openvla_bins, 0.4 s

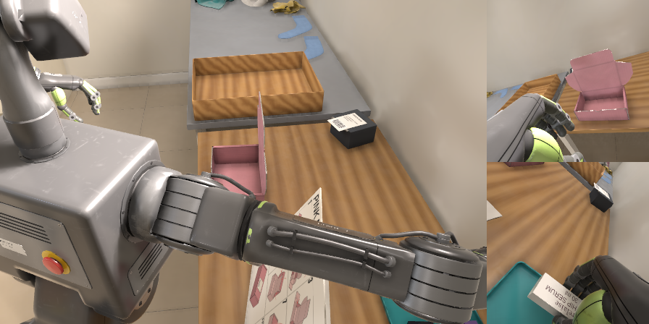R 419 270 897, 3 78 62, -8 -62 78, 30, tips 15 23 124, 21 68 125, 4 68 125, -12 67 121, -28 65 109. L -399 -121 1026, 38 77 51, -80 55 -24, 31, tips 15 -24 125, 21 -70 125, 4 -69 125, -13 -70 122, -27 -72 109. Base. Camera 1639, -3 -78 -62

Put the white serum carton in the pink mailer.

96 68 130 128 128 128 40 128 128 128 128 128 128 128 128 128 128 128 128 128 128 128 128 128 128 128 128 128 81 128 128 128 128 128 128 128 128 128 128 128 128 128 128 128 128 128 128
